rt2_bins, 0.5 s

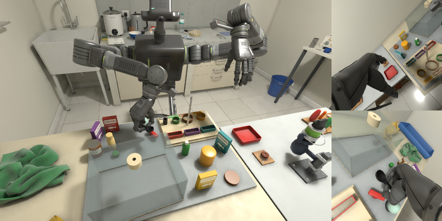R 575 -86 79, 4 10 -99, 59 -80 -6, 1, tips 17 34 106, 18 57 108, 6 44 66, -10 40 59, -21 40 53. L 465 275 256, 0 0 -100, -100 0 0, 96, tips 15 12 123, 21 -106 124, 4 -106 125, -13 -107 122, -28 -104 102. Base. Camera 1028 -55 550, -77 8 -64, 9 100 2

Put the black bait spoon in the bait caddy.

0 94 176 147 209 66 100 255 129 131 126 128 125 127 128 129 126 127 128 127 128 129 127 128 128 128 128 128 128 0 128 128 128 128 128 128 128 128 128 128 128 128 128 128 128 128 128 128
